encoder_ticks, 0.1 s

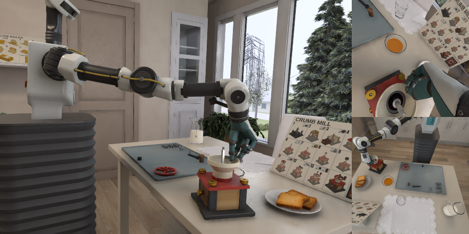R joints 73 37 19 26 -82 -48, 525 -588 908, -32 -4 -95, 92 22 -32, 0, tips 15 39 124, 24 53 125, 6 52 125, -10 43 56, -22 41 51. Torso joints 326. Base. Camera -38 -1205 1143, 47 87 -12, 88 -47 3
2881,2474,2269,2347,1111,1501,0,15,39,124,24,53,125,6,52,125,-10,43,56,-22,41,51,326,0,0,2048

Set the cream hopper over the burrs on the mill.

2873,2474,2286,2350,1101,1507,0,15,43,123,23,51,125,6,51,125,-10,43,56,-21,41,51,326,0,0,2048
